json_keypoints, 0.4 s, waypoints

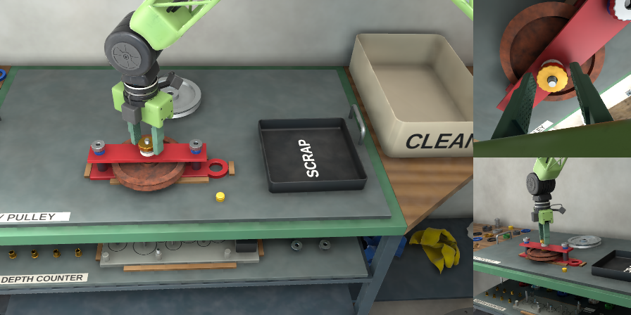R 966 93 85, 0 0 -100, -98 19 0, 46. Camera 567 758 775, 21 -70 -68, -94 -33 4
{"arm": {"points": [965.9, 93.1, 205.3, 998.7, 86.8, 85.4, 933.8, 99.5, 85.2]}}

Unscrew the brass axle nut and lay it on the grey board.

{"arm": {"points": [965.6, 93.4, 205.7, 987.6, 68.2, 85.8, 944.7, 118.5, 85.6]}}
